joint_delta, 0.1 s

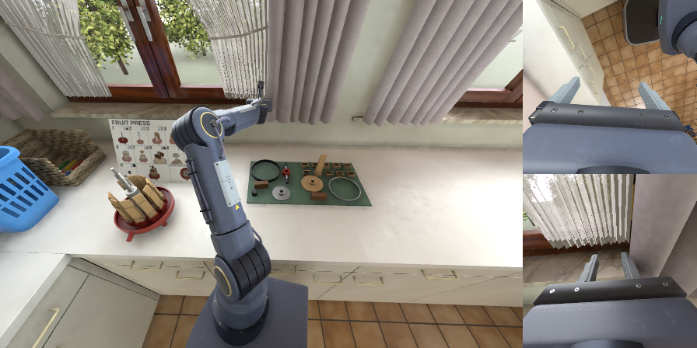R joints 35 31 -73 77 -49 -25 77, 169 -900 302, 18 -96 -21, -98 -18 0, 42. L joints -17 21 12 59 -23 109 -82, 451 161 383, -1 0 -100, -97 26 1, 110. Torso joints 582. Base. Head -78 46. Camera -11 -81 663, 14 -68 -72, -98 -21 0

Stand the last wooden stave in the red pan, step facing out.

R506497503500495497502501 L500500500501500500500500 B500500500
